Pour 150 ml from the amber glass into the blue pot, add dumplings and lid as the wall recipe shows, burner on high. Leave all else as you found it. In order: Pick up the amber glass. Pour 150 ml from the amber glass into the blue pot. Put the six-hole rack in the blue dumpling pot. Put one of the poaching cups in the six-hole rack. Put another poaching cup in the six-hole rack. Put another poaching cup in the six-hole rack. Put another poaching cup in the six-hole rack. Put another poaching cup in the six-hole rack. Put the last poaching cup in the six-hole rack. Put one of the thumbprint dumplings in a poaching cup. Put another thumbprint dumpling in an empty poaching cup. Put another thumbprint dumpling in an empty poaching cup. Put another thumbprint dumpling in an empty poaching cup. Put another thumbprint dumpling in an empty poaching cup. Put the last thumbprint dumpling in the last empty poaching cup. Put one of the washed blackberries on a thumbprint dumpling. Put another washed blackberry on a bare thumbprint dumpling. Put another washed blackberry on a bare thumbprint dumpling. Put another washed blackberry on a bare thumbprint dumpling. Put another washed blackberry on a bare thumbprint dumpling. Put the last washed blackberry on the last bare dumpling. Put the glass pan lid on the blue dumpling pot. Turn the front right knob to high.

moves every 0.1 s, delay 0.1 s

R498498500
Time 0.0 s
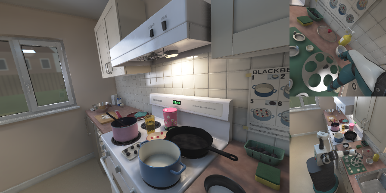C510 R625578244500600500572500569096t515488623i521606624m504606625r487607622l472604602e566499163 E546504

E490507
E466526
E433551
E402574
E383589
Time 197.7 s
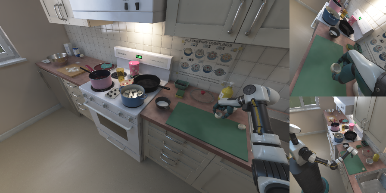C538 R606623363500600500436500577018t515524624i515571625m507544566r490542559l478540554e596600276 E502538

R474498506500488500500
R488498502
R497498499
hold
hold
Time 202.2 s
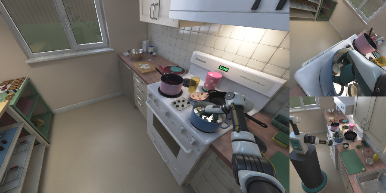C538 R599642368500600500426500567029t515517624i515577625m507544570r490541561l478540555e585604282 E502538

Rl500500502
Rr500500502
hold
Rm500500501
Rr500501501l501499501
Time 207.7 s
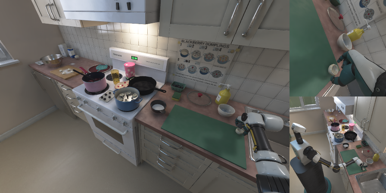C538 R652653357526597499503501600035t515513624i515581625m507544574r490540566l479539559e597606267 E502538

hold
R498498499
Rt500507500i500494500
Rt500513500i500488500
Ri500488500
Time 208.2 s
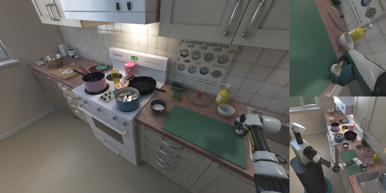C538 R652655358526597499503500600030t515516624i515578625m507544574r490540566l479539559e596607268 E502538

Rt500504499i500496499m500500499r500500499
Rt501504499i501496499m500500497r500500497l500500498
Rt501506499i501494499
Rm500500497r500500497l501500497
Rm500500497r500500497
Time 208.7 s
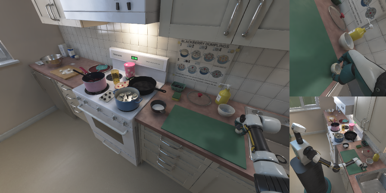C538 R652655358526597499503500600020t515523624i515571625m507544572r490540564l479539557e596607268 E502538

Rt500505499m500500497r500500497l500501498
Rm500500497l500501498
Rm500500497r500501498
hold
R499490498
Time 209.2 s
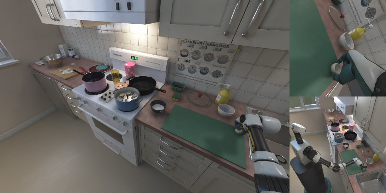C538 R652655358526597499503500600019t515524624i515571625m507544567r490540560l479540554e596607268 E502538

R499476498
R499460499
R499448499
R495442500500502500500
R489441501500505500500
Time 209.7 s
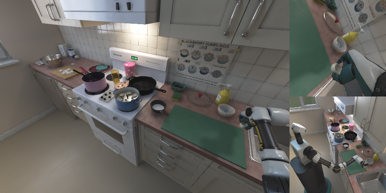C538 R652639358526597499504500600018t515524624i516570625m507544566r490541560l479540554e599604266 E502538

R477454504500511500500
R462473509500520500500
R451490512500527500500
R448496514500529500500
R448498514500529500500
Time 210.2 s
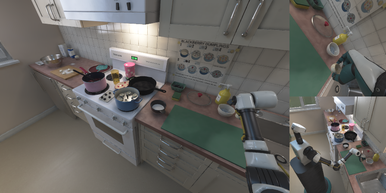C538 R636623361524597491534500594018t515524624i516570625m507544566r490541560l479540554e592606273 E502538

R448499513500529500500
R453499511500526499500
R461499509499521499500
R474499506499514500500
R487499502
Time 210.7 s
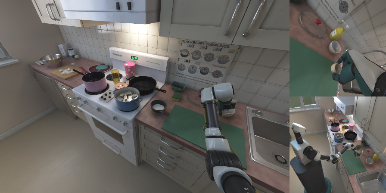C538 R614623367518597482572499570018t515524624i516570625m507544566r490541560l479540554e567609288 E502538

hold
hold
hold
hold
hold
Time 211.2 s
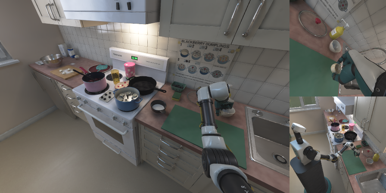C538 R612623367517597481574500568018t515524624i516570625m507544566r490541560l479540554e564608290 E502538

hold
R498498499
hold
hold
hold
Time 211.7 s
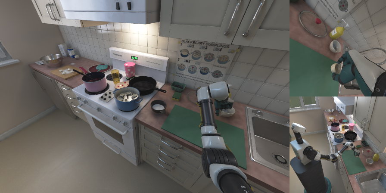C538 R612623367518597481574500568018t515524624i516570625m507544566r490541560l479540554e564608290 E502538

B501502503
B504508513
R498498500500500499500 B509516527
B513524541
B516531553
